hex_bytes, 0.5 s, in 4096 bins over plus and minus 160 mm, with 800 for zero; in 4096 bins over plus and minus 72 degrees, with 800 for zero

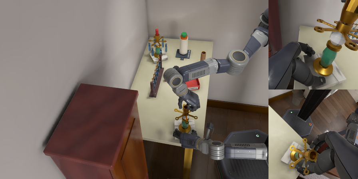R 150 1008 790, -21 98 2, 98 21 -6, 38, tips 15 20 124, 24 73 125, 7 73 125, -10 40 66, -22 39 60. L 146 1175 755, -1 64 77, 99 9 -7, 73, tips 21 -4 125, 24 -92 126, 9 -92 125, -10 -41 64, -21 -40 58. Base. Camera 1215, -8 73 68, 99 11 0

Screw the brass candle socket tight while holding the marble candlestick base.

8088018017FD7F17F1B247FD8308008007CC8008007BF8018008008008008008008008008008008008003A0800800800800800800800800800800800800800800800800800800
